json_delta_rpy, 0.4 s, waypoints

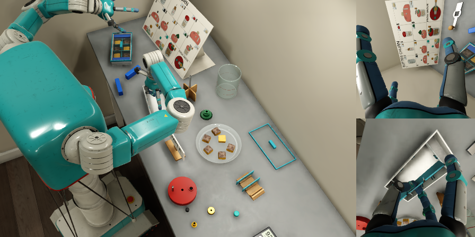R 440 0 83, 1 1 -100, 91 -41 0, 0, tips 0 -6 122, 76 0 122, 0 5 123, -76 0 122. L 489 262 329, 81 -12 -57, -53 -56 -64, 126, tips 0 73 123, 96 0 108, 0 -73 123, -96 0 108. Base. Camera -82 -775 1272, 36 43 -83, 77 -63 1

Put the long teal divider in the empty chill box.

{"right": {"position": {"x": 6.9, "y": 2.1, "z": -24.0}, "rotation": {"roll": -0.2, "pitch": 0.2, "yaw": -0.2}, "thumb": {"thumb_x": 0.0, "thumb_y": 10.7, "thumb_z": -6.8}, "index": {"index_x": -0.1, "index_y": 0.0, "index_z": -0.1}, "middle": {"middle_x": 0.0, "middle_y": -16.2, "middle_z": -10.1}, "ring": {"ring_x": 0.1, "ring_y": 0.0, "ring_z": -0.1}}, "left": {"position": {"x": 0.9, "y": 0.2, "z": 0.7}, "rotation": {"roll": 0.0, "pitch": 0.0, "yaw": 0.2}, "thumb": {"thumb_x": 0.0, "thumb_y": 0.1, "thumb_z": -0.1}, "index": {"index_x": 0.6, "index_y": 0.0, "index_z": -0.3}, "ring": {"ring_x": -0.6, "ring_y": 0.0, "ring_z": -0.3}}, "base": {"forward": -0.1, "left": 0.0, "turn_left": 0.0}}
